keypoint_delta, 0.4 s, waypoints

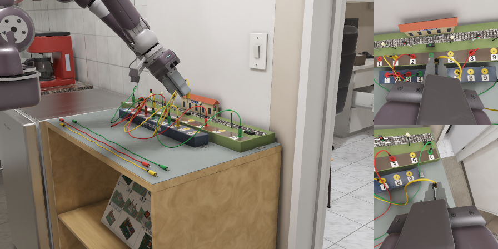R -11 217 1149, 60 80 -5, 44 -38 -81, 9. L -57 258 1399, 45 79 41, 43 21 -88, 10. Base. Camera 408, 0 27 96, 100 1 0

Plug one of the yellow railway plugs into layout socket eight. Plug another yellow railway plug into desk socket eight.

R515508503521478530503499538 L539557487524482501527494482 B500500500
